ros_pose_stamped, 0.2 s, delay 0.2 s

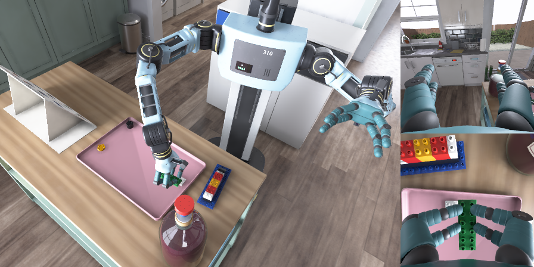R 591 -152 846, 6 30 -95, 98 -21 0, 10, tips 19 -14 107, 19 12 107, -19 18 109, -19 -18 109. L 528 292 1214, 95 -30 -7, -31 -95 -6, 112, tips 19 66 131, 19 -66 131, -19 -66 131, -19 66 131. Base. Camera 1054 50 1660, -65 -17 -74, -32 94 6
right_pose: {position: {x: 0.5911, y: -0.1522, z: 0.8459}, orientation: {x: -0.768, y: -0.622, z: -0.119, w: 0.096}}
right_gripper: {position: 0.0101}
right_thumb: {thumb_x: 0.0186, thumb_y: -0.0138, thumb_z: 0.1071}
right_index: {index_x: 0.0186, index_y: 0.0125, index_z: 0.1068}
right_middle: {middle_x: -0.0186, middle_y: 0.0180, middle_z: 0.1089}
right_ring: {ring_x: -0.0186, ring_y: -0.0181, ring_z: 0.1093}
left_pose: {position: {x: 0.5281, y: 0.2915, z: 1.2144}, orientation: {x: 0.720, y: -0.132, z: 0.676, w: 0.085}}
left_gripper: {position: 0.1117}
left_thumb: {thumb_x: 0.0186, thumb_y: 0.0661, thumb_z: 0.1310}
left_index: {index_x: 0.0186, index_y: -0.0661, index_z: 0.1310}
left_middle: {middle_x: -0.0186, middle_y: -0.0661, middle_z: 0.1310}
left_ring: {ring_x: -0.0186, ring_y: 0.0662, ring_z: 0.1310}
base: {forward: 0.0000, left: 0.0000, turn_left: 0.000}

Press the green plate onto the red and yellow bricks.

right_pose: {position: {x: 0.5811, y: -0.0954, z: 0.8546}, orientation: {x: -0.913, y: -0.377, z: -0.142, w: 0.060}}
right_gripper: {position: 0.0097}
right_thumb: {thumb_x: 0.0186, thumb_y: -0.0137, thumb_z: 0.1070}
right_index: {index_x: 0.0186, index_y: 0.0124, index_z: 0.1069}
right_middle: {middle_x: -0.0186, middle_y: 0.0123, middle_z: 0.1059}
right_ring: {ring_x: -0.0186, ring_y: -0.0122, ring_z: 0.1063}
left_pose: {position: {x: 0.5282, y: 0.2917, z: 1.2143}, orientation: {x: 0.720, y: -0.132, z: 0.676, w: 0.085}}
base: {forward: -0.0001, left: 0.0000, turn_left: 0.000}
